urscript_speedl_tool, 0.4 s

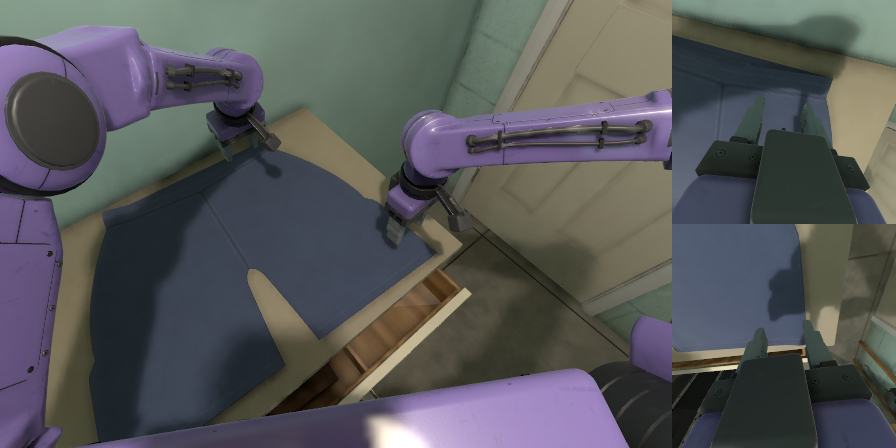R 130 517 319, 0 100 0, 75 0 66, 52. L -205 499 507, -22 94 26, 77 0 64, 53. Base. Head -8 58. Camera 1401, 0 85 53, 100 0 0

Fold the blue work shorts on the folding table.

speedl(in_tool([-0.025, 0.023, 0.042, 0.00, 0.00, 0.03]), a=5) # right
rq_move(115) # right
speedl(in_tool([0.025, 0.098, 0.045, -0.04, 0.01, 0.09]), a=5) # left
rq_move(111) # left
set_base([0.000, 0.000, 0.000])
set_head([0.00, 0.00])
